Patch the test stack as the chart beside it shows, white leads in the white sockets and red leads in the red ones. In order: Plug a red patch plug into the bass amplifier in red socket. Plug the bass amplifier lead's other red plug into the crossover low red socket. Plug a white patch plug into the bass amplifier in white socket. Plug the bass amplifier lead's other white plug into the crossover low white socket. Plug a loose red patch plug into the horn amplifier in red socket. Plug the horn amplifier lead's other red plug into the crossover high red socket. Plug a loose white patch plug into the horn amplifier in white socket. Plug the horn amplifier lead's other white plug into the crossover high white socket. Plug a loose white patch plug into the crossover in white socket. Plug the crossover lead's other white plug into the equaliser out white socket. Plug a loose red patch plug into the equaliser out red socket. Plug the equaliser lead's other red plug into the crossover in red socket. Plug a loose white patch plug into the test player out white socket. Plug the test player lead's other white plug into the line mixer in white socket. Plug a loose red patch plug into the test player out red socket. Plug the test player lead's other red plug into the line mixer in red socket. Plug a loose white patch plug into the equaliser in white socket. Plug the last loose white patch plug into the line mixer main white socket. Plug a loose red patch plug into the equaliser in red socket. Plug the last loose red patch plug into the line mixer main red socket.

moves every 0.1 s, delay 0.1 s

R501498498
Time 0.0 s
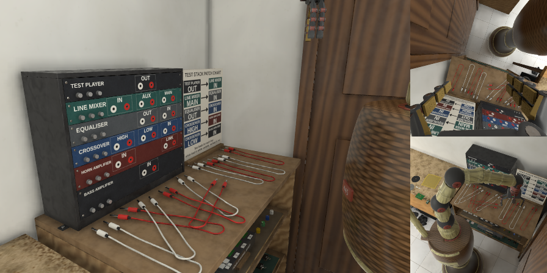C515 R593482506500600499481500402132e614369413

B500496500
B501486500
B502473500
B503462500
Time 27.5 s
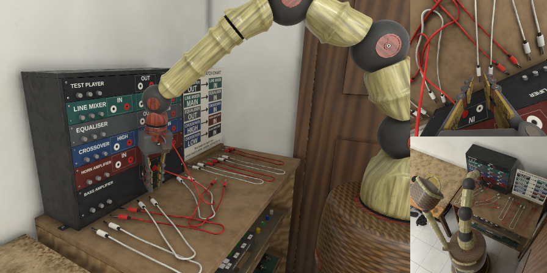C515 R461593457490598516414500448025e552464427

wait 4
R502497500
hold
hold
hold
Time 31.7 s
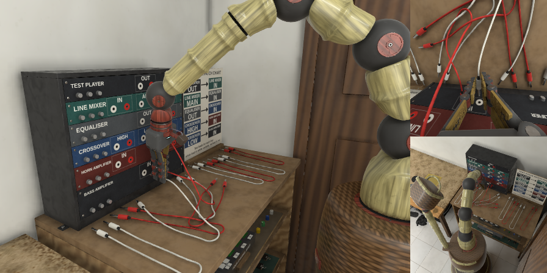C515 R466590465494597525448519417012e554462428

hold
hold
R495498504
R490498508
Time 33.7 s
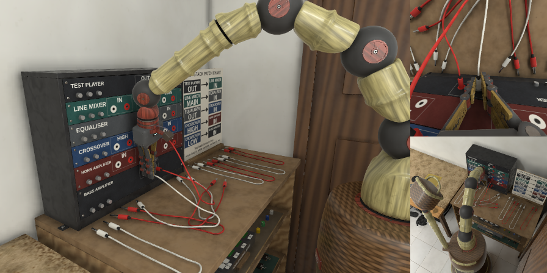C515 R455590472495597525449519416012e546470432

hold
R494496504
R497497503
R497498502
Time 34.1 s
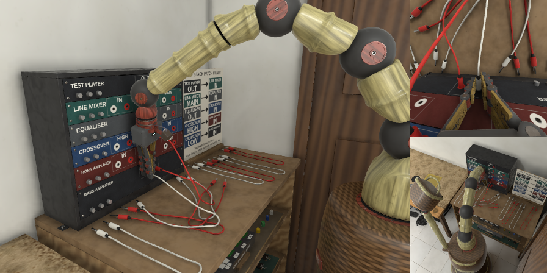C515 R454590472496597524449519416012e545471432

hold
R497497503
hold
hold
R499497501
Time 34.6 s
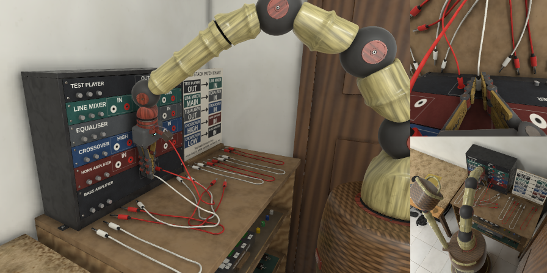C515 R455590472495597525449519416012e546470432

R501498500501500502512
R502498500
hold
hold
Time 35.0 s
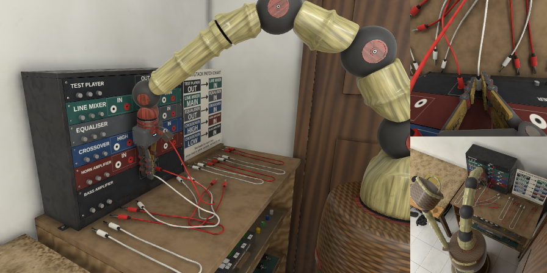C515 R455590472494597525449519416015e546469432

hold
hold
R501496499
R503487498
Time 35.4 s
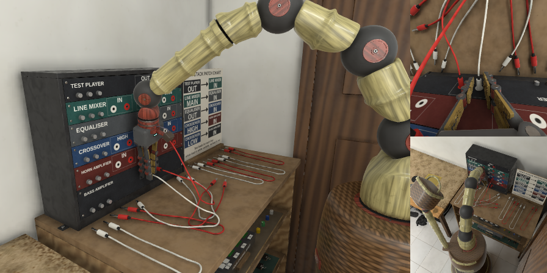C515 R455590472493596525449518416024e547468432

R505474496500502500500
R509459486498508502500
R510456474495516504500
R500480461493523506500
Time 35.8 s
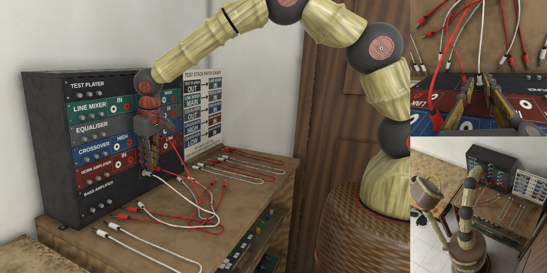C515 R457579468493597524443516420024e551464430

R487514455492527507500
R482540462493525506500
R485543476494521506500
R494533489496513504500
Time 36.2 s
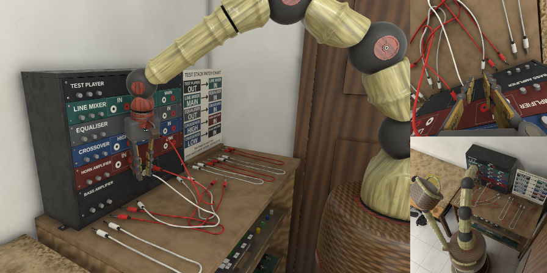C515 R452584453492598518418504443024e550464425

R500521496
R501509500
R501504500500500501500
hold
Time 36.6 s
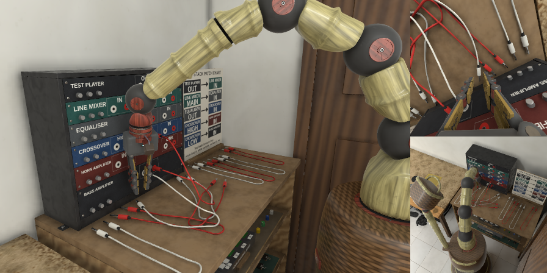C515 R451593451491598517414500449024e546469425

hold
R501498501
R500502503500499500495
R499511507500498500500
R498520509499497500500
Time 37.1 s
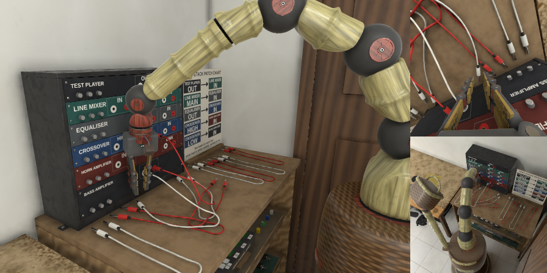C515 R451593451490598517414500449025e546469425

R498524509
R498522507500498500500
R500520503
R501515501
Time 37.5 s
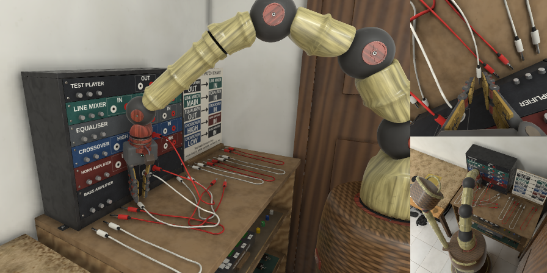C515 R450602454490598516416500446019e542474427

R502510500
R502503499
R503500497
R505498494
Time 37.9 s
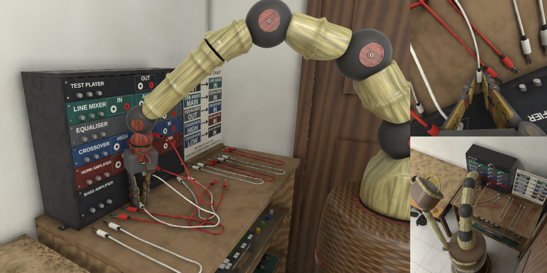C515 R450607454490598516416500446019e540477427

R506498491
R507498491
R507499492
R505500495
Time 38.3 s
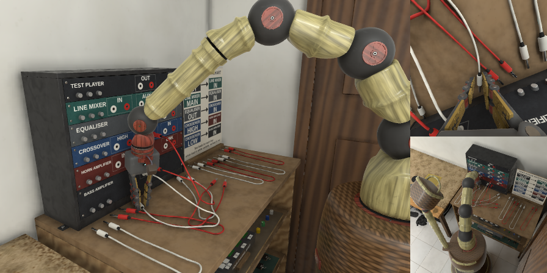C515 R451607451490598516416500446019e541476426

R502500498
R501501500
R501500501
hold
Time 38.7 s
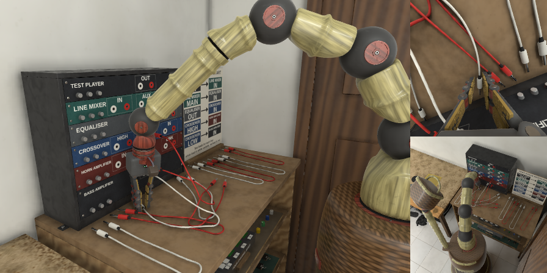C515 R452608450490598516416500446019e542475425

hold
hold
R501499500
R500499499500500500481
R500499498
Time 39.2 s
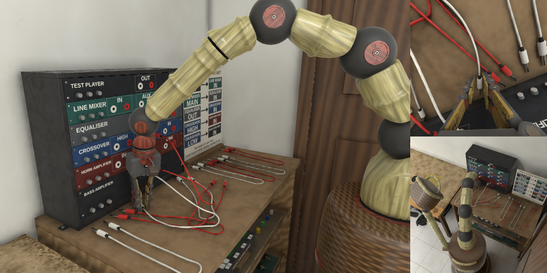C515 R452608450490598516416500446019e541475425

hold
hold
hold
hold
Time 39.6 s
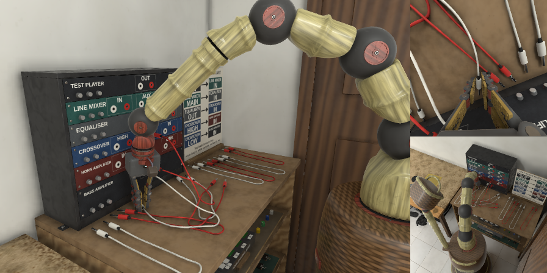C515 R452608449490598516416500446014e541475425

hold
hold
hold
hold
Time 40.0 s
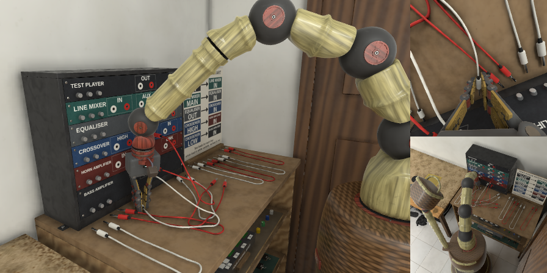C515 R452608449490598516416500446013e541475425

R502496501
R503488500
R504476499500499500500
R506459499500494500500
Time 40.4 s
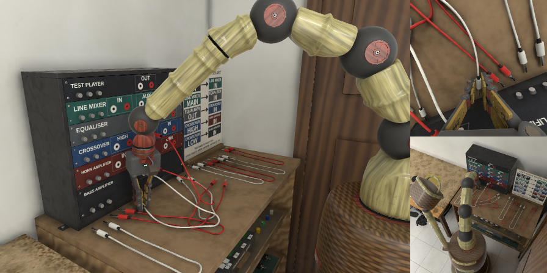C515 R452606449490598516416500446012e542474425

R510448501500489500500
R514440506500486500500
R518440510500485499500
R522442514500484499500
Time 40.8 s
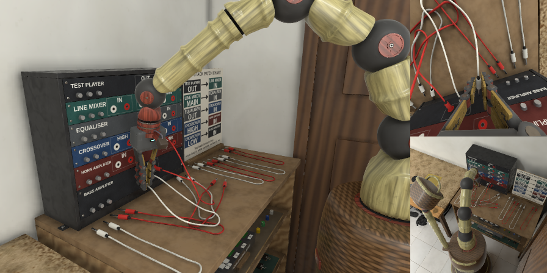C515 R457585450487598515425500434012e552463424

R527446517500484499500
R531450521500484499500
R529456525500486499500
R518468527500490499500
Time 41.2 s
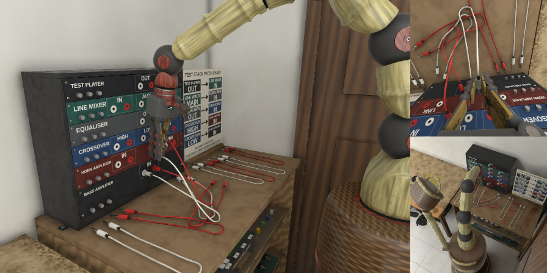C515 R467565456484598511442500419012e567451425

R504481526500495499500
R494492521
R490497514
R494499506
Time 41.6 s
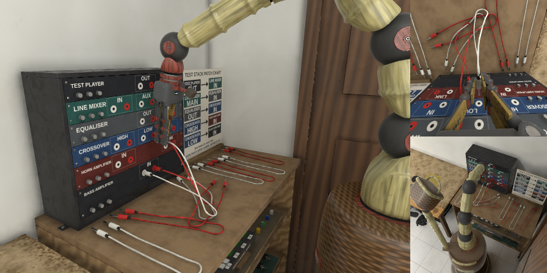C515 R468558466485598510447501415012e571448428

hold
hold
hold
hold
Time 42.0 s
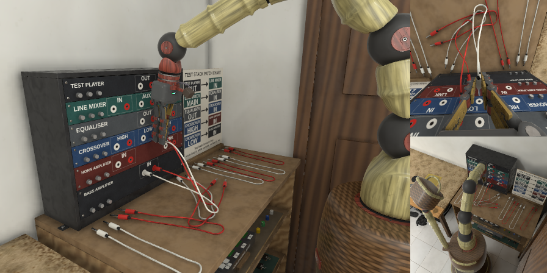C515 R467558466485598510447501415012e570449429

hold
hold
R501499500
hold
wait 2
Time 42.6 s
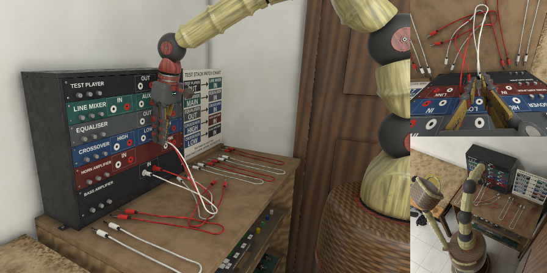C515 R467559466485598510447501415012e570449429

R496498504
R491497507
R489497509
R490498507
R492498506
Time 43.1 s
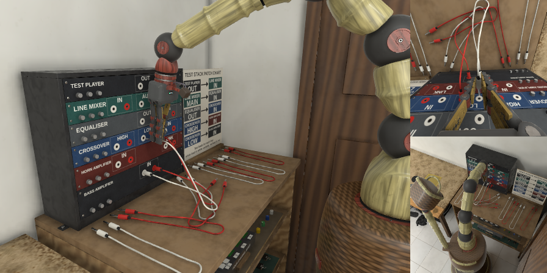C515 R464558469485598510447501415012e567451430

R493497505
R496498504
hold
hold
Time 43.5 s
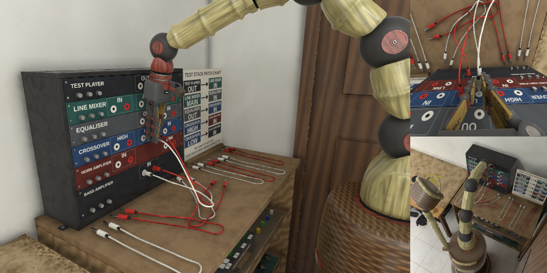C515 R461558471485598510447501415012e564453432

hold
hold
hold
hold
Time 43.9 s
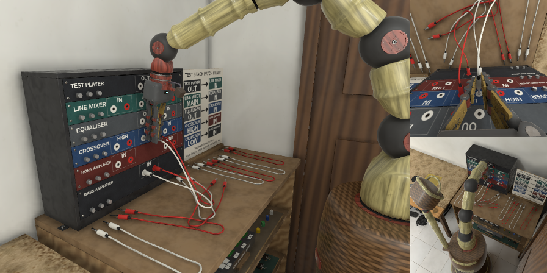C515 R461558471485598510447501415012e564453432

hold
hold
R495498504
R489497507
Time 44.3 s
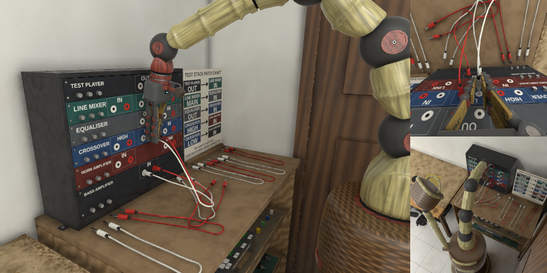C515 R460558471485598510447501415012e564453432

R486497509
R484497510
R485495510
R485495509
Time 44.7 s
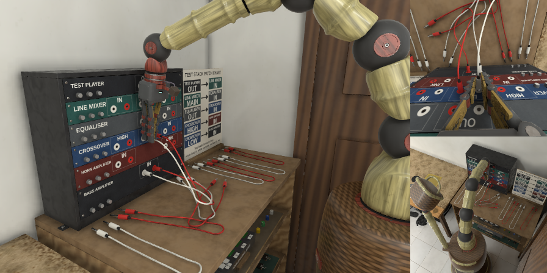C515 R456559473487599509447501415013e560456434

R489494507
R493494504
R496495503
R499496501
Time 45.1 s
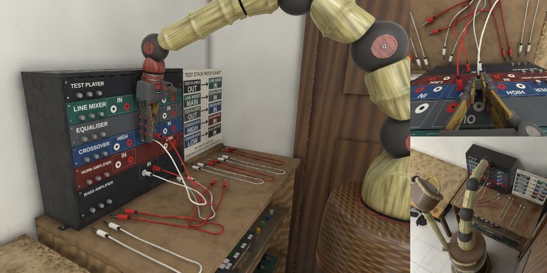C515 R455559474487599509447501415013e558458435

R500497501
hold
hold
hold
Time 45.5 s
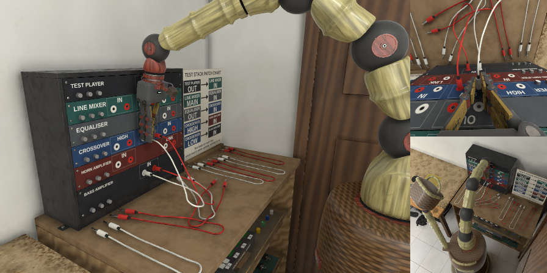C515 R455559474486599510447501415012e559457434

hold
hold
hold
hold
